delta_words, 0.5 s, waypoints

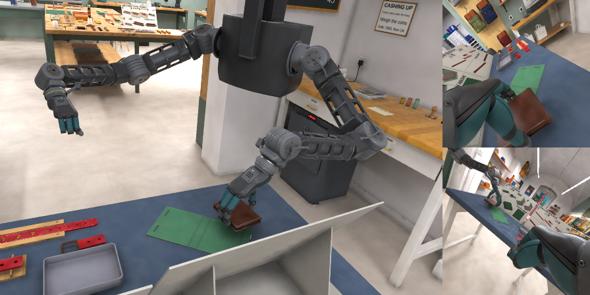R -419 483 926, 18 96 -21, 58 -27 -77, 0, tips 35 65 102, 21 42 63, 6 41 64, -10 38 59. L 103 540 705, 1 100 0, 84 -1 54, 82, tips 15 1 125, 21 -95 125, 4 -96 125, -13 -96 122. Base. Camera 1471, 5 45 89, 99 -11 0

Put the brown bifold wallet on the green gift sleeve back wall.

R right 0t500500501i500500500m500500500r500500500 L left 87 down 1 near 12 cw 35 close 15t499483501i500509501m500505500r500503500 B500500500
